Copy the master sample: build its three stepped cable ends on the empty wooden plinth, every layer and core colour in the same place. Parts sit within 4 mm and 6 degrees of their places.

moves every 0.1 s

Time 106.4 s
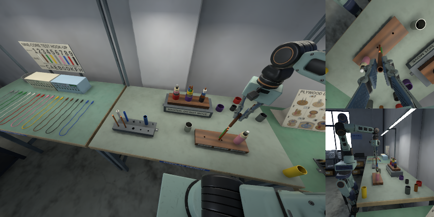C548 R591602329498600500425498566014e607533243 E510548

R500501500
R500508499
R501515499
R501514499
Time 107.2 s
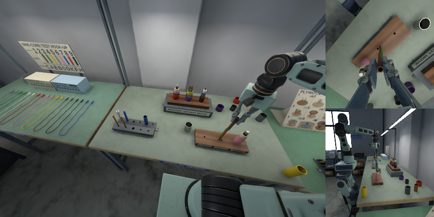C548 R592609329498600500425498566014e608535243 E510548

R500507500
R500504500
hold
hold
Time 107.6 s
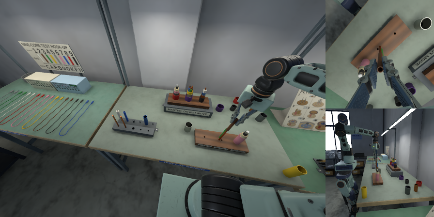C548 R592611329498600501425498566014e609535243 E510548

R499512500e504505503
R499525500499500499500e507509506
R500531501
R500532501
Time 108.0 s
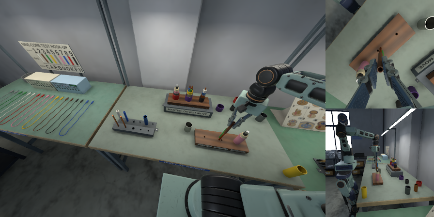C548 R591620329499600499424500566014e611538245 E510548

R500531500
R499531500e507510506
R500530500500500499500e508511507
R500529500e507511507
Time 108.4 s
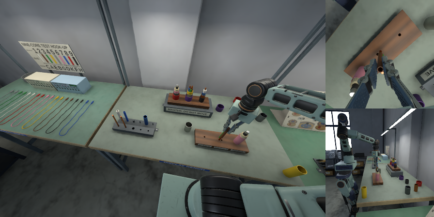C548 R591634329499600499425500566014e614542248 E510548

R500522500e505508505
R500514500500500500514
R500507500
hold
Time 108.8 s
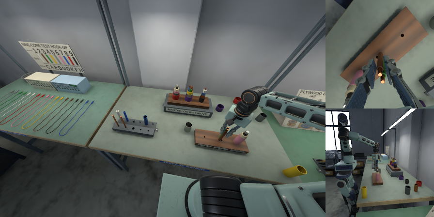C548 R591641329500600499425501566027e616545250 E510548

hold
hold
hold
R500487500
